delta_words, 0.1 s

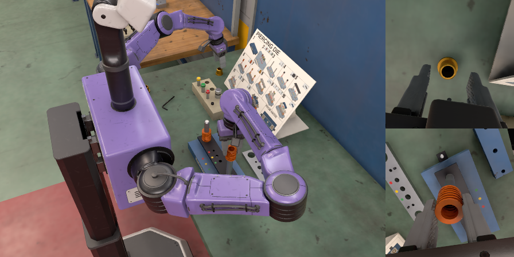R 122 883 767, 1 100 0, -99 1 -14, 35. L 129 1006 1443, 19 98 7, 39 -1 -92, 52. Base. Camera 1077, 0 71 70, 100 1 0

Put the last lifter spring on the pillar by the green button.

R down 5 tipaway 0 close 10 L right 0 B500500500
